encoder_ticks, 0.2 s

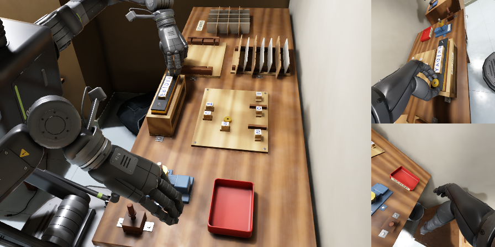R joints 103 66 -68 114 75 -87 46, 503 -295 993, 0 0 -100, 100 0 0, 96, tips 15 -12 123, 21 106 124, 4 106 125, -13 107 122, -28 104 102. L joints 126 80 -107 120 110 -60 -20, 416 272 915, 0 0 -100, -55 84 1, 24, tips 15 -27 124, 24 -66 126, 6 -66 126, -10 -43 56, -22 -42 51. Torso joints 182. Base. Camera 668 -618 1480, -18 73 -66, 98 19 -6
3224,2796,1270,3345,2896,1055,2572,96,15,-12,123,21,106,124,4,106,125,-13,107,122,-28,104,102,3478,2959,827,3413,3298,1361,1822,24,15,-27,124,24,-66,126,6,-66,126,-10,-43,56,-22,-42,51,182,0,0,2048

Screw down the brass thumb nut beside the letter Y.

3224,2796,1270,3345,2895,1055,2572,96,15,-12,123,21,106,124,4,106,125,-13,107,122,-28,104,102,3493,2985,833,3517,3071,1366,2229,23,15,-27,124,23,-66,126,6,-65,126,-10,-43,56,-21,-42,51,182,0,0,2048
